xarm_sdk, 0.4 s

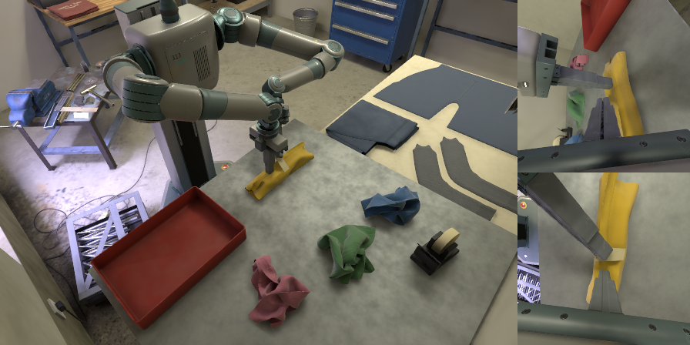R 571 -48 58, 0 0 -100, 100 -3 0, 0. L 559 9 81, 65 -59 -48, -59 1 -81, 2. Base. Camera 1131 -593 887, -51 45 -73, 70 71 -5
right.set_servo_cartesian([570.5, -48.0, 57.5, 180.0, -0.2, 88.5])
right.set_gripper_position(0)
left.set_servo_cartesian([559.5, 9.2, 80.7, -120.8, -20.0, -120.9])
left.set_gripper_position(10)
base.move(0.0, 0.0, 0.0)

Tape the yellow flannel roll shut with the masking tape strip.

right.set_servo_cartesian([570.7, -48.0, 57.3, 180.0, -0.1, 88.6])
left.set_servo_cartesian([557.7, 9.3, 73.2, -120.7, -19.9, -121.0])
left.set_gripper_position(0)
base.move(-0.2, 0.0, 0.0)
